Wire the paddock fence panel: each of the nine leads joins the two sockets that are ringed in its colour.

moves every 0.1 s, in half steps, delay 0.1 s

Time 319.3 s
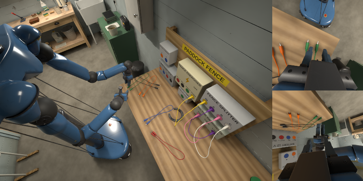C556 R443712390508557582400501510042e377693293 L441745431478596483437500578035e379684412

hold
L501508498499502497500
L499518497497502496500
L499530497493502501500
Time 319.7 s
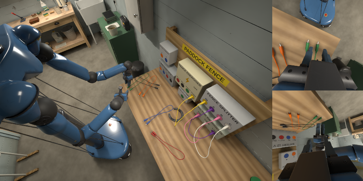C556 R443712390508557582400501510042e377693293 L441746430479596483438501578035e378684412

L501540498490504506500
L503536499490502515500
L501526498490500520500
L501514498492500516500
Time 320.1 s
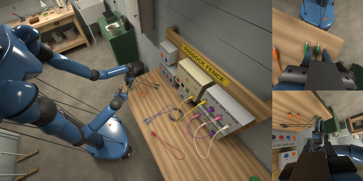C556 R443712390508557582400501510042e377693293 L441754430472593476439502579035e384681415

L498506499495502511466
hold
hold
hold
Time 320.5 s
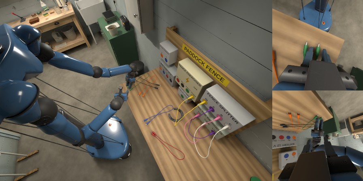C556 R443712390508557582400501510042e377693293 L441755430465590473439500579018e391676418

hold
hold
L502498501
L505488503496498503500
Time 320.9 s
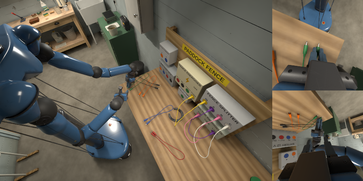C556 R443712390508557582400501510042e377693293 L441755430465590473439500579011e390677418

L510476507495494506500
L516462513491482509500
L521450515487466512500
L523448516485446512500
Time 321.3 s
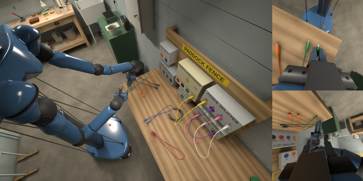C556 R443712390508557582400501510042e377693293 L443749432464587465431501573011e394673421

L524450519480430512500
L524452519475422510500
L524454519473418509500
L525458517470418505500
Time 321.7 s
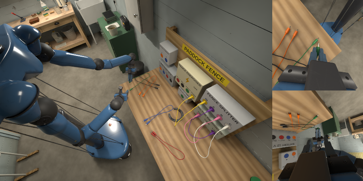C556 R444712390508557582400500510042e377693293 L449738436484576437404502527011e395668431

L527456518468422502500
L528446519463432497500
L533434519462446492500
L540422523462462487500
